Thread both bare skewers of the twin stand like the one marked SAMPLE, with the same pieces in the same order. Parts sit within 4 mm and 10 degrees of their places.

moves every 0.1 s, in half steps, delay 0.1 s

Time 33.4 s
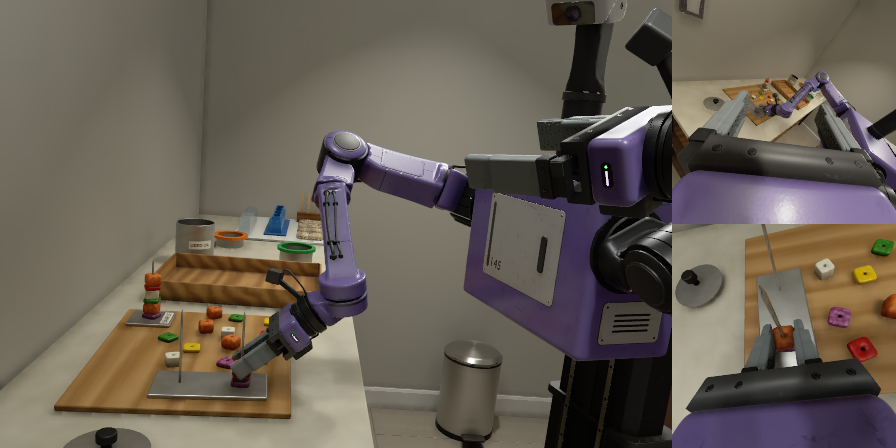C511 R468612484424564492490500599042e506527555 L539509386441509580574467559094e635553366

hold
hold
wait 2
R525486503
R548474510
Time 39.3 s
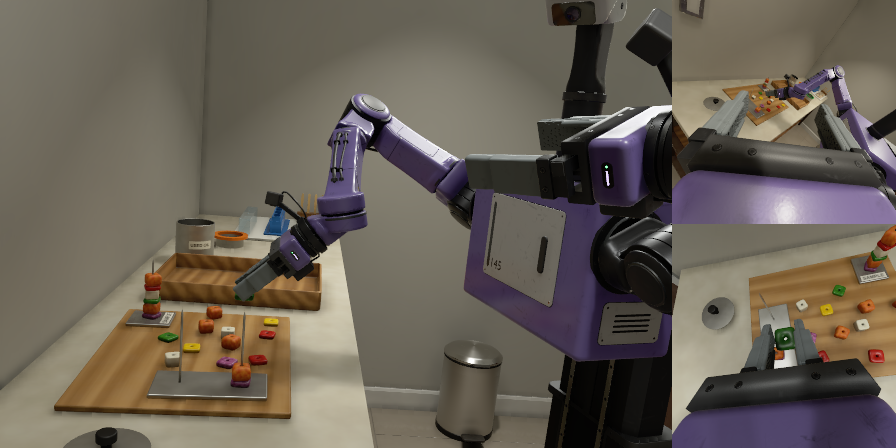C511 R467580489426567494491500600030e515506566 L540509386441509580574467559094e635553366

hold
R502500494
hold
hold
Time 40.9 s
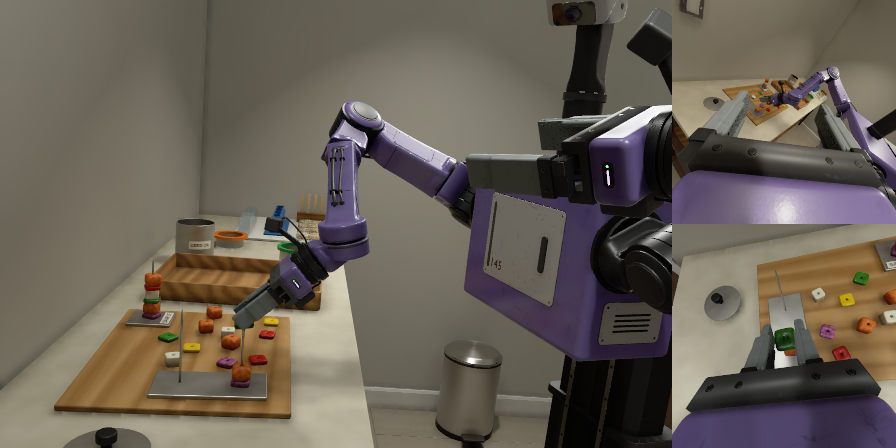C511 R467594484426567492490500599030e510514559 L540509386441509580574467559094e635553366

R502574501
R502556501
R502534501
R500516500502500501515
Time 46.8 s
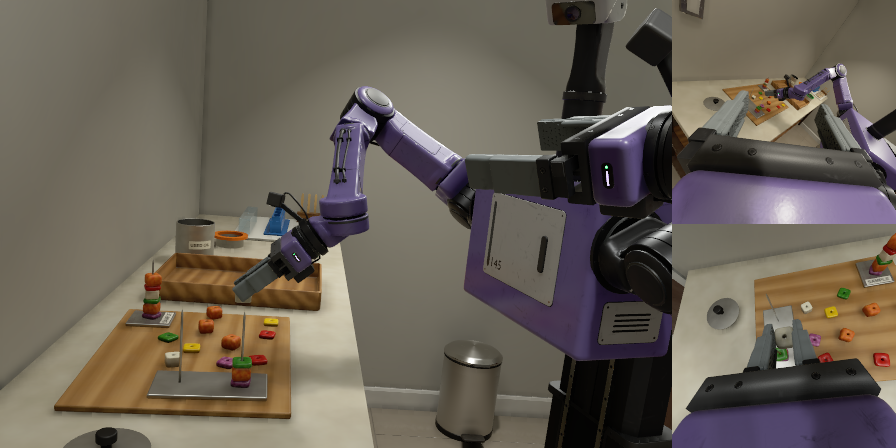C511 R467580487424565493490500600025e516503564 L540509386441509580574467559094e635553367

R507502477
hold
hold
hold
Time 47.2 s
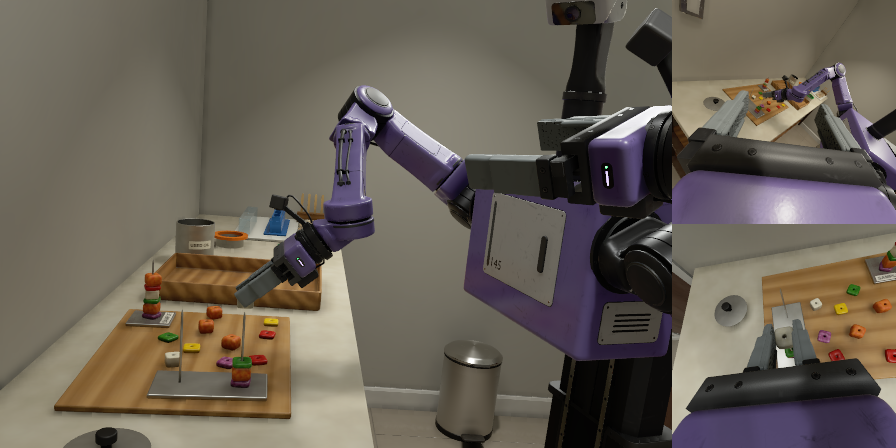C511 R468580484424565492490500599025e516503561 L539509386441509580574467559094e635553367

hold
hold
hold
R497498501
hold
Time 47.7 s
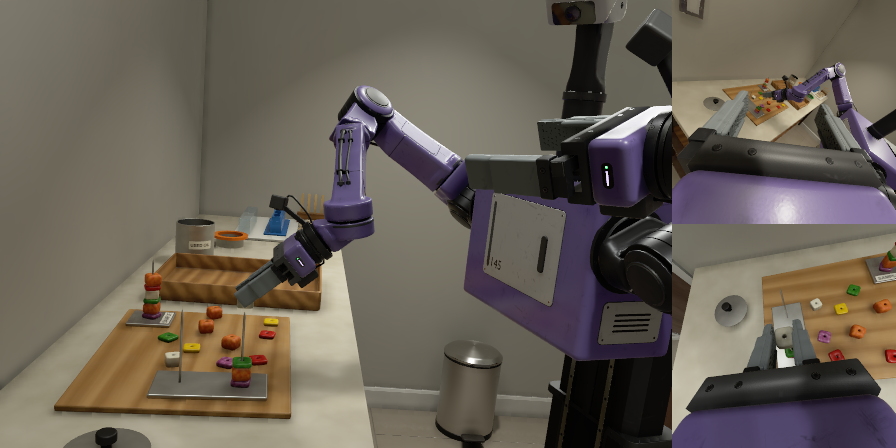C511 R468580484424565492490500599025e516503561 L539509386441509580574467559094e635553367

hold
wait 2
R502504501
R502508501
R502516501
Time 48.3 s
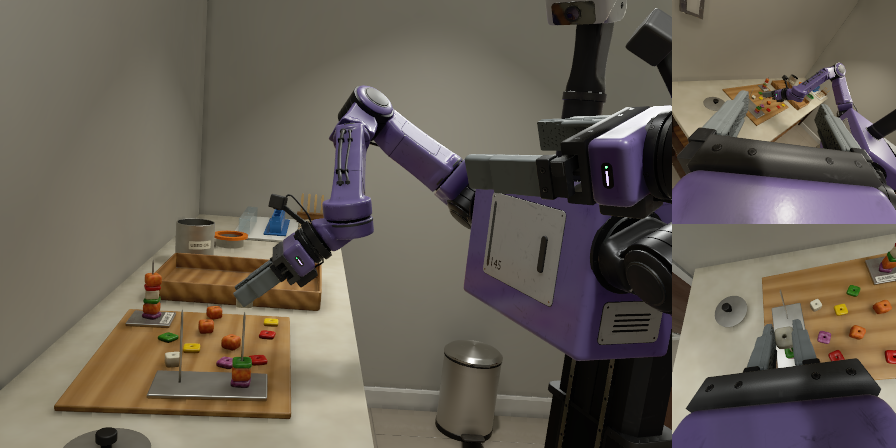C511 R467580484424565492490500599025e516503561 L540509386441509580574467559094e635553367

R500520500
R500526500
R500530500
R499542502
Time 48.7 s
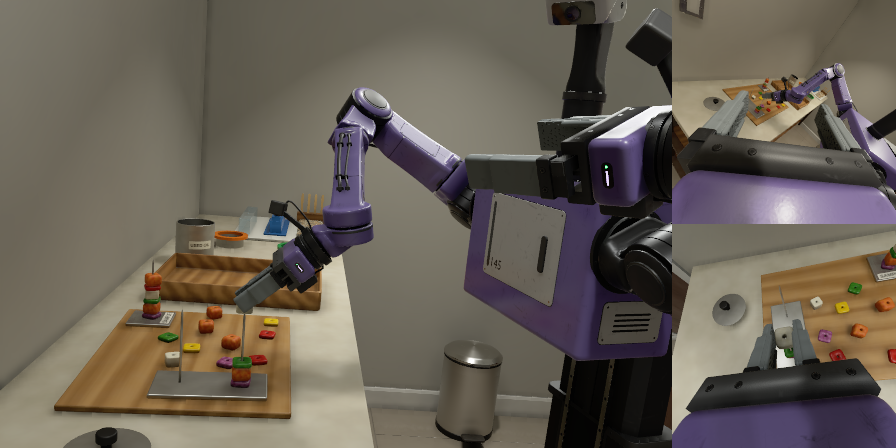C511 R468585484424565492490500599025e514505559 L539509386441509580574467559094e635553367

R499556502
R499572502501500498500
R500578500
R500574500
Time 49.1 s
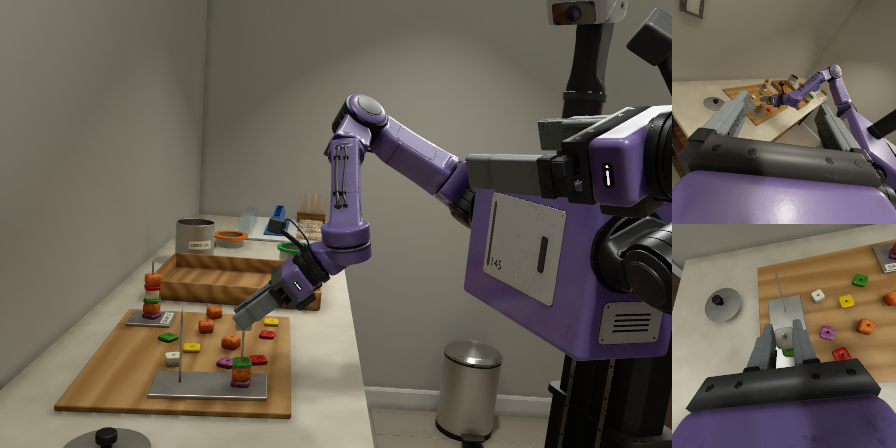C511 R467593484425565493490500599026e511510556 L540509386441509580574467559094e635553367

R500562500
R502540501
R502522501500500500515
hold
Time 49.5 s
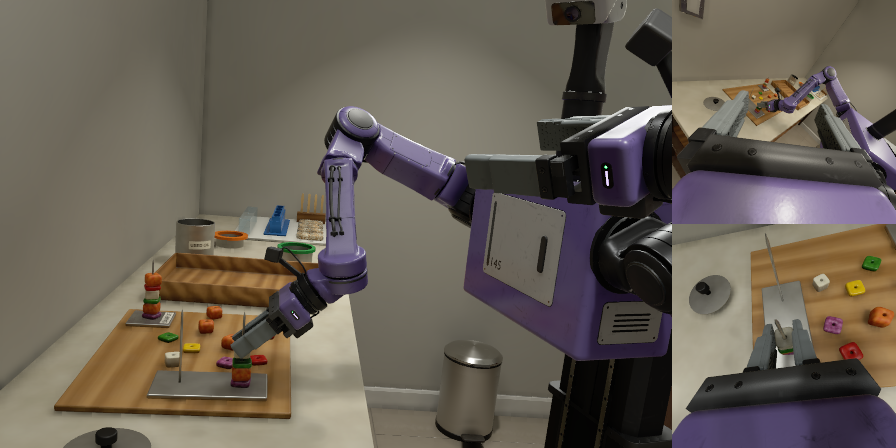C511 R467603484425565493490500599036e509515553 L539509386441509580574467559094e635553367

hold
hold
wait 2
R525486503
R547474511500498500500
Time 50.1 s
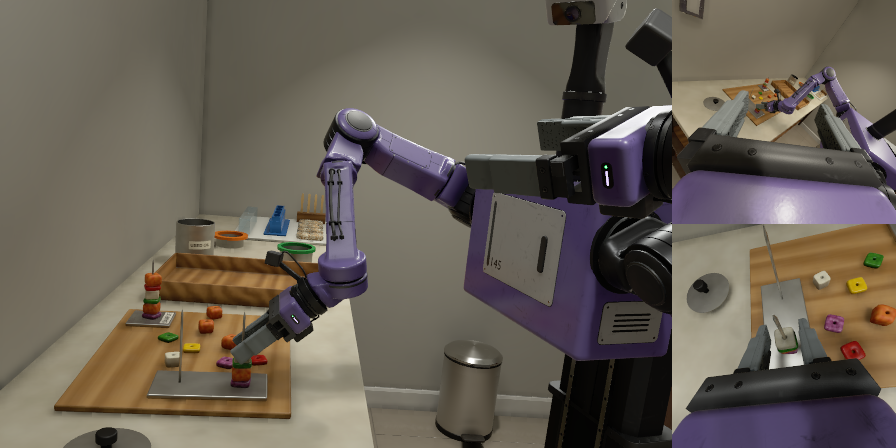C511 R468603484425566493490500600041e509515553 L539509386441509580574467559094e635553367

R550478543501490498500
R534494579501478498504
R506518609501470496500
R489534620501464496500
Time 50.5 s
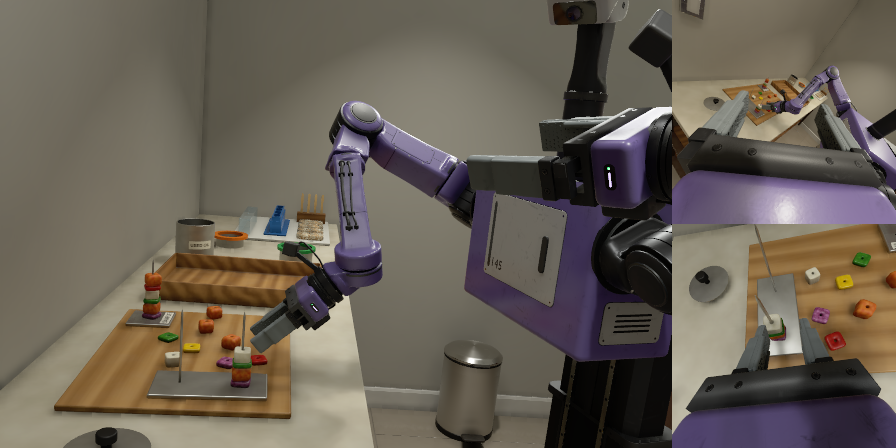C511 R474601494426566486480499598045e512511567 L540509386441509580574467559094e635553367

R481538606501468496500
R486532582501474496500
R493518547
R497508520
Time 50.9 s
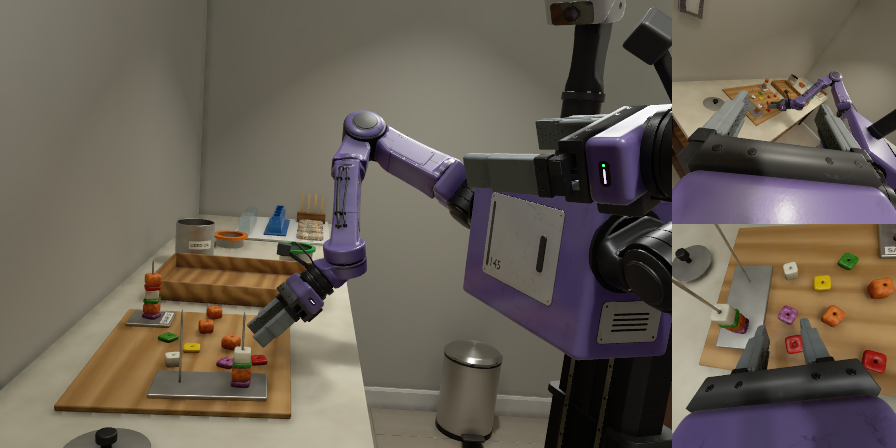C511 R472607510431568474465499594045e518516587 L539509386441510580574467559094e635553367

R498502506500498500500
R497500501
hold
hold
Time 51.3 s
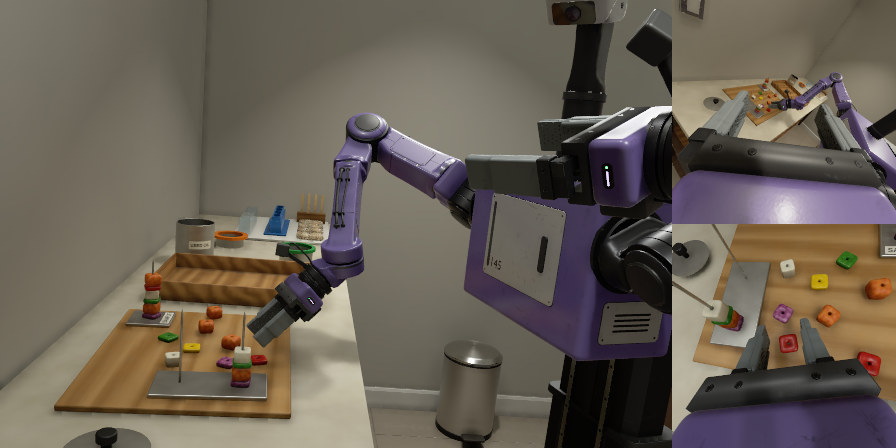C511 R472607510431568474464499593045e519516589 L539509386441509580574467559094e635553367

R500522500e489508489
R500542500500500500496e481522482
R500558500e477532483
R499554502500500500496e480534486
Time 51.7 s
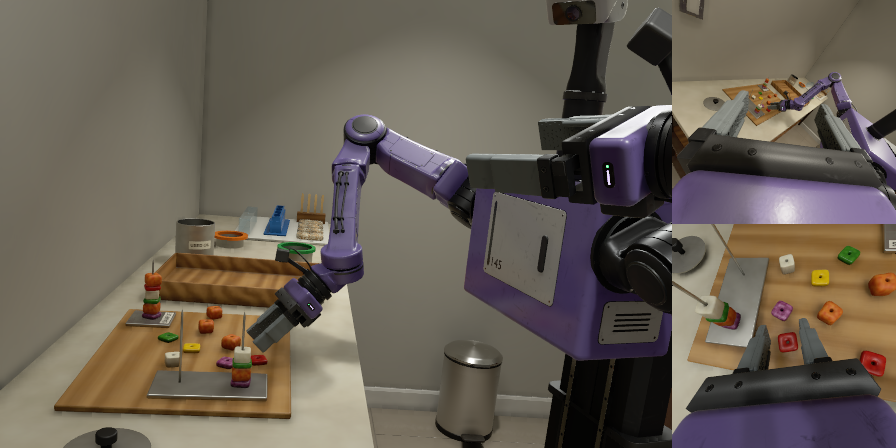C511 R471612510431568474464499593041e517519587 L540509386441509580574467559094e635553367

R499536502e486524491
R501518503499500502496e493512495
hold
R502500501500500500496
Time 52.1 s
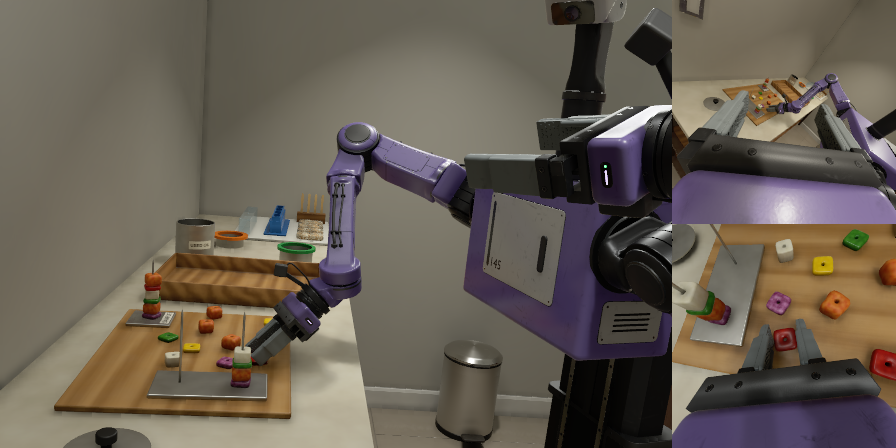C511 R471617511431567474464499593034e515522585 L539509386441509580574467559094e635553367

hold
R500500500500500500496
hold
R500500500498500499496
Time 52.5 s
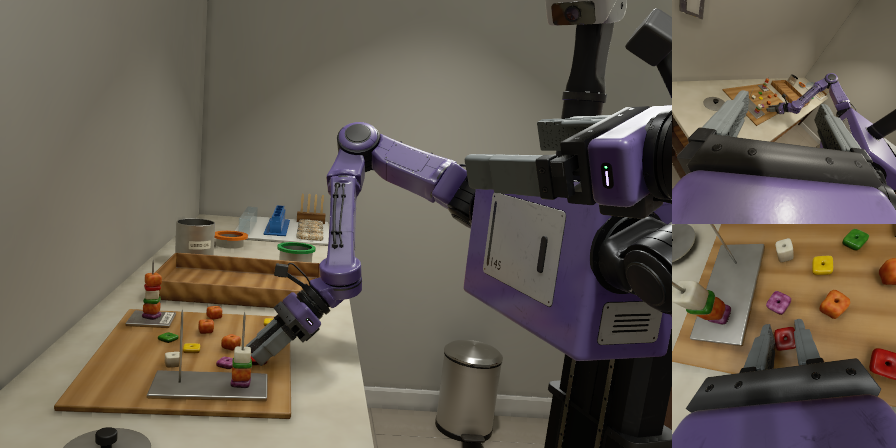C511 R471617511431567474464499593030e515522585 L539509386441509580574467559094e635553366

hold
hold
hold
R501470498
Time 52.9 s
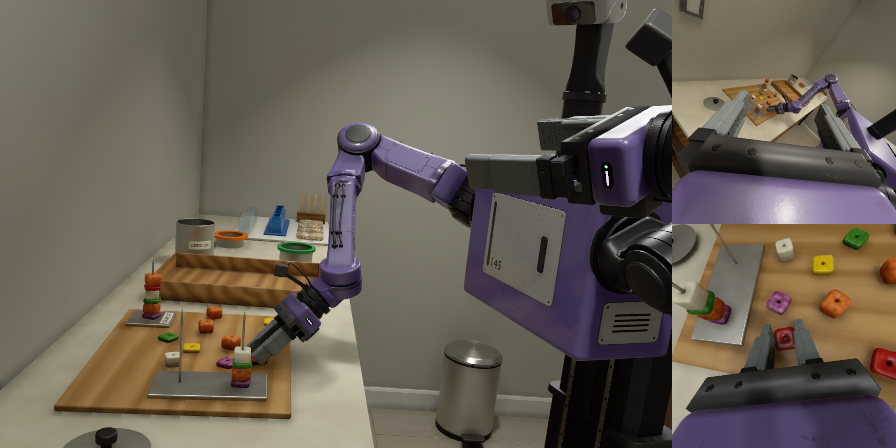C511 R471617511431568473464500593030e515522586 L539509386441509580574467559094e635553366

R500438494502504501500
R498402478500510500500
R494384459502516501500
R489378440500522500500
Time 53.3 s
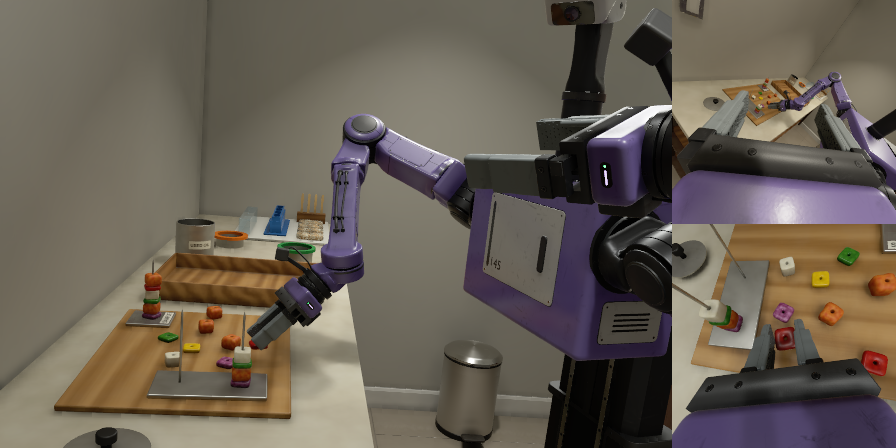C511 R471604508430567476468500595030e518514585 L540509386441509580574467559094e635553366

R488380425502524501500
R486388413500528500500
R488400408500526500500
R489432410500522500500
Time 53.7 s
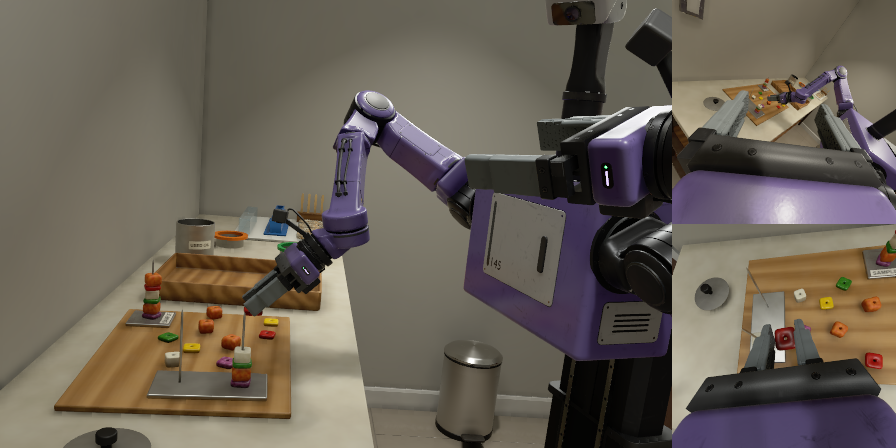C511 R469585494427567488483499598030e519502571 L539509386441509580574467559094e635553366

R491468422500516500500
R494492448
R497500475
hold
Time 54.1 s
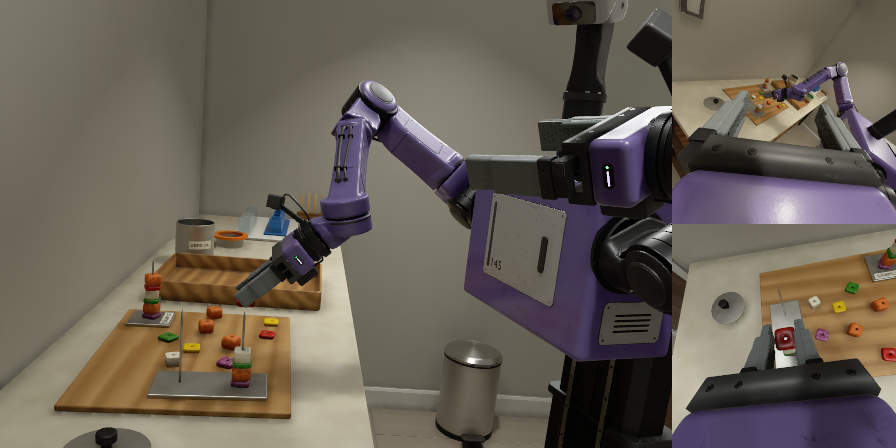C511 R468580484427568493490499599030e517501559 L539509386441509580574467559094e635553367

hold
hold
hold
R498502499
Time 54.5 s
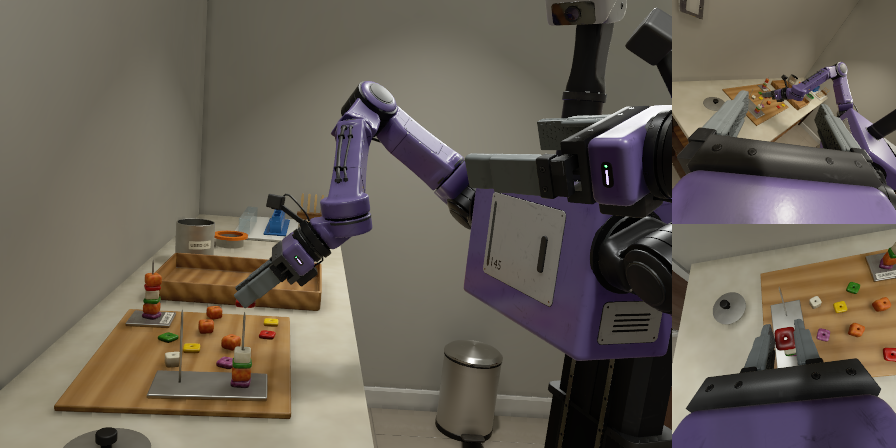C511 R468580484427567493490499599030e517501560 L540509386441509580574467559094e635553366

R500506500
R500510500
R500518500
R500526500
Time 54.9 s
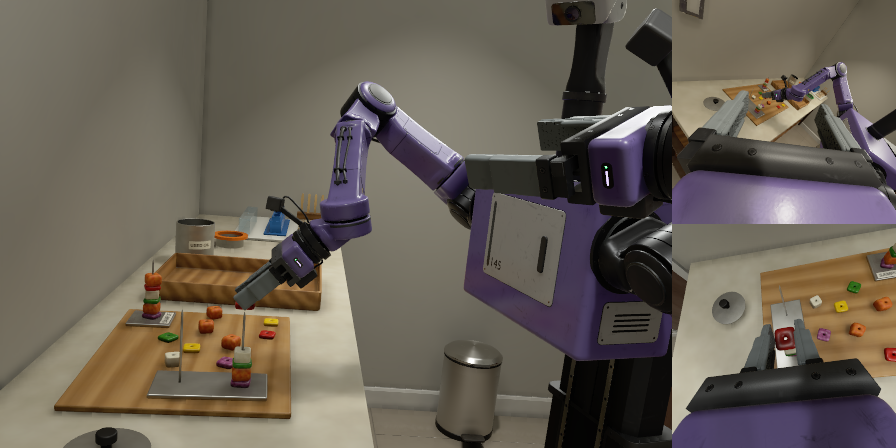C511 R468582484426567493490499599030e517501559 L540509386441509580574467559094e635553366

R500532500
R500542500
R500558500
R500570500
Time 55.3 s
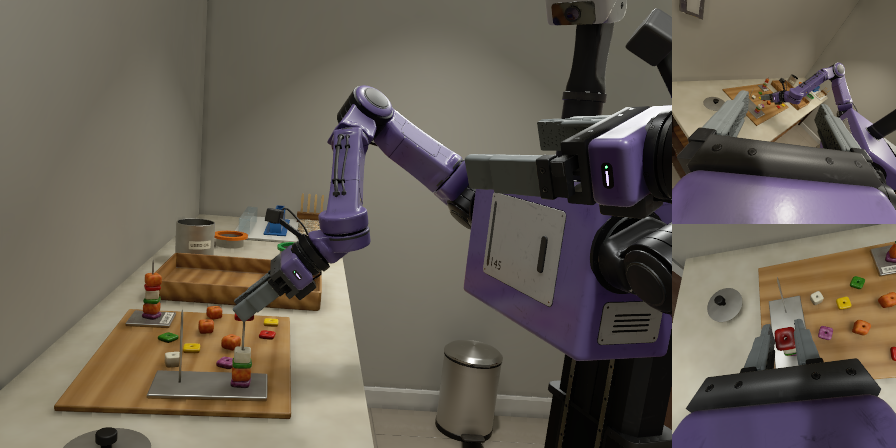C511 R468589484426567493490499599030e515504557 L540509386441509580574467559094e635553366

R500572500
R500556500
R502536501
R502516501498500499515
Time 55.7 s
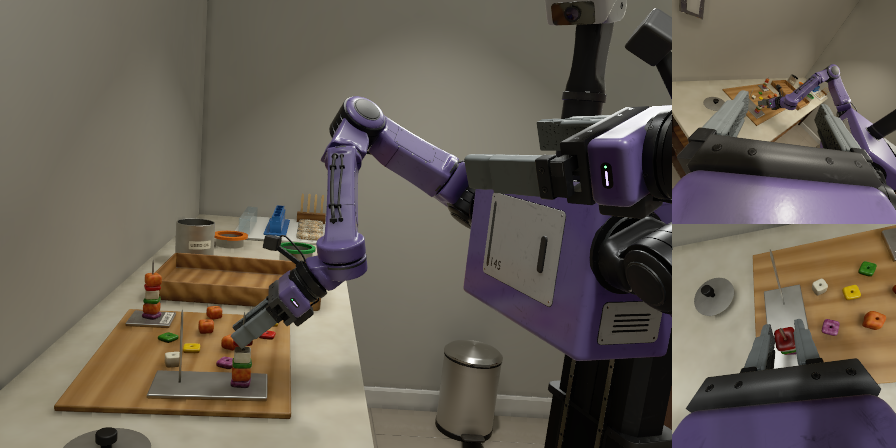C511 R467599484426567493490499599030e511510553 L539509386441510580574467559094e635553366

hold
hold
hold
R499500502
hold
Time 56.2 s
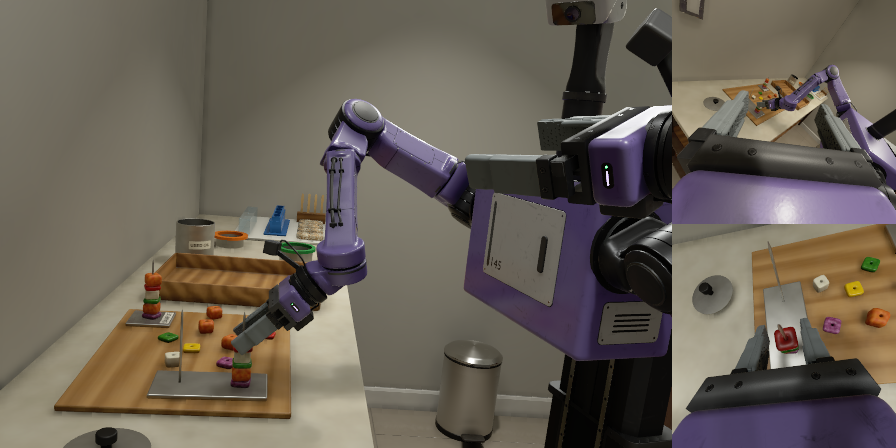C511 R468600484427568492490500599045e511510554 L539509386441509580574467559094e635553366

hold
R526494504
R550488510
R555486536500498500500
R537490565500496500500
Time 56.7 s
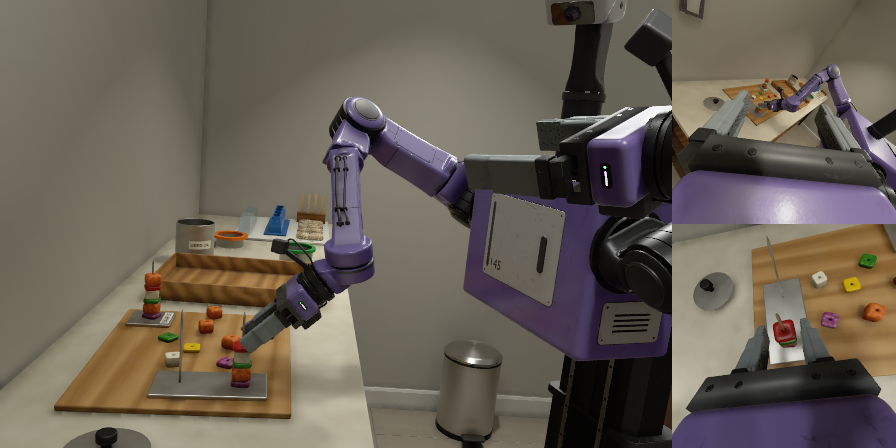C511 R473598486427568492489500599045e512508555 L539509386441509580574467559094e635553366

R496502590500494500500
R458512604500492500500
R433520609500492500500e520516610
R424522610499492502500
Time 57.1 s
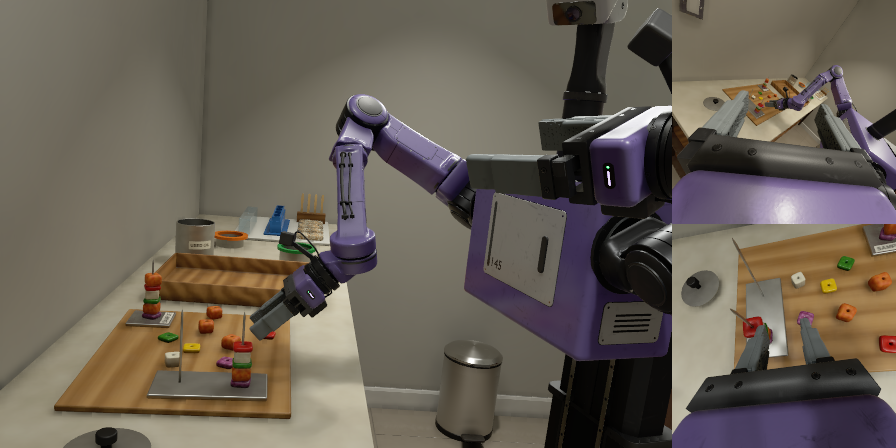C511 R470599502427567489485500599045e515508572 L540509386441509580574467559094e635553367

R424520610501492503500
R424520610501492503500
R424520610501492503500
R423522612499492502500
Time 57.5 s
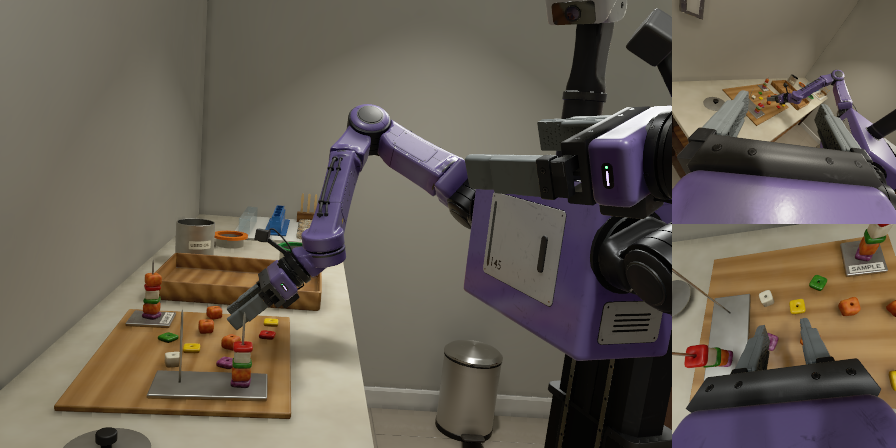C511 R457603520427567485480500598045e521513589 L540509386441509580574467559094e635553367

R424520610499492502500
R425520606500492500500
R438516590500494500500
R450512571500496500500
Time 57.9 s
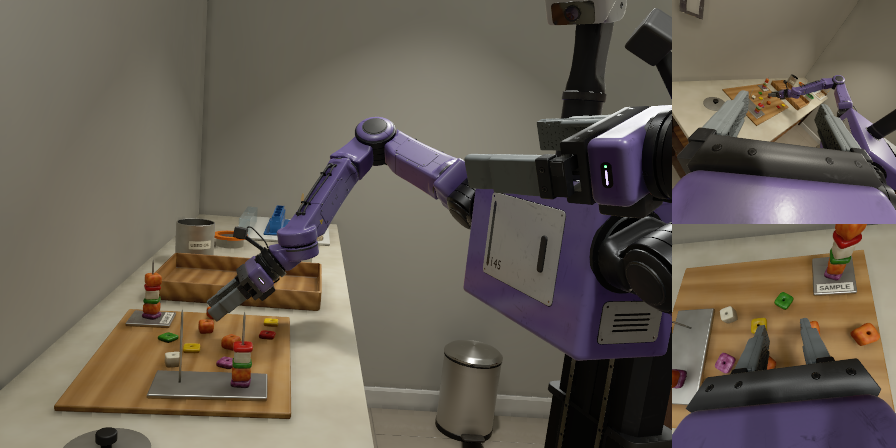C511 R444606538428566482476500597045e526519600 L539509386441509580574467559094e635553367

R472506541e507506509
R486502520e503500503
Re499498497
hold
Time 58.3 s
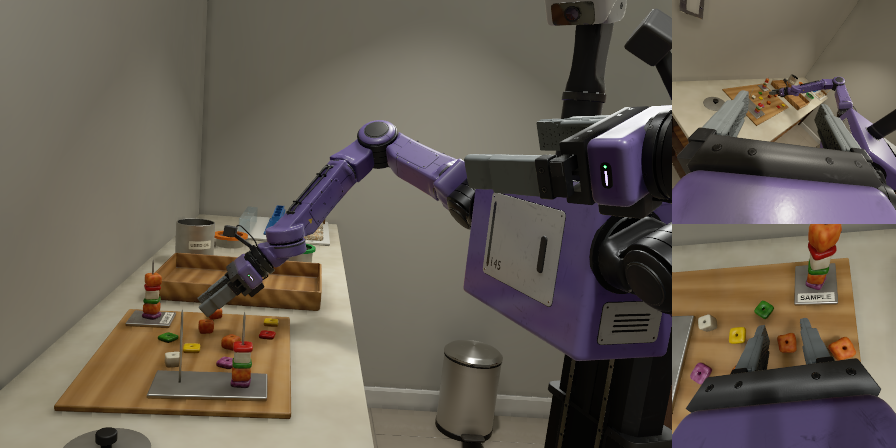C511 R440607543428566481475500597045e527520601 L539509386441509580574467559094e635553366

hold
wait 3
R503500499
hold
hold
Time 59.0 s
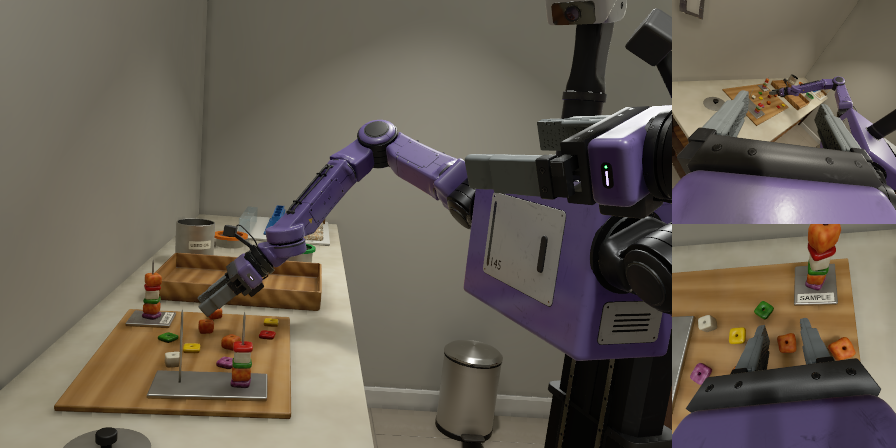C511 R441607543428566481475500597045e527520601 L539509386441509580574467559094e635553367

hold
R500522500500498500500
R501544498499498502496
R501558498
R500552500499498502496
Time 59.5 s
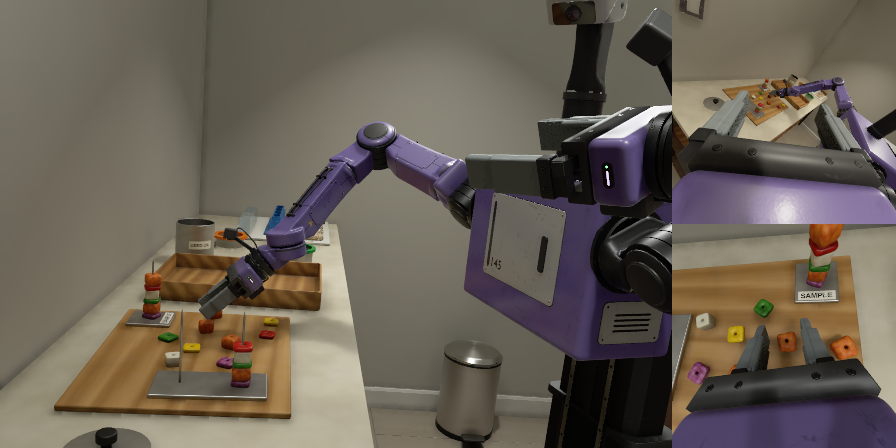C511 R441611543427566481474500597041e526524601 L540509386441509580574467559094e635553367

R500534500
R502516501500498500496
hold
R500500500500500500496
